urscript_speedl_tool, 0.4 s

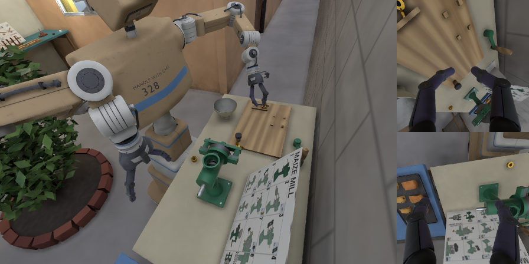R -204 455 278, 0 100 0, 58 0 81, 126, tips 0 -74 146, 0 74 147. L 222 613 744, 15 81 -56, 48 -55 -68, 31, tips 0 24 146, 0 -24 147. Base. Camera 754, -10 72 69, 99 14 0

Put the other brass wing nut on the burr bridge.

speedl(in_tool([0.000, 0.001, 0.000, 0.00, 0.00, 0.00]), a=5) # right
rq_move(0) # right
set_thumb([0.000, 0.000, 0.000]) # right
set_index([0.000, 0.000, 0.000]) # right
speedl(in_tool([0.113, -0.066, -0.024, 0.47, 0.29, -0.47]), a=5) # left
rq_move(191) # left
set_thumb([0.000, 0.000, 0.000]) # left
set_index([0.000, 0.000, 0.000]) # left
set_base([0.000, 0.000, 0.000])
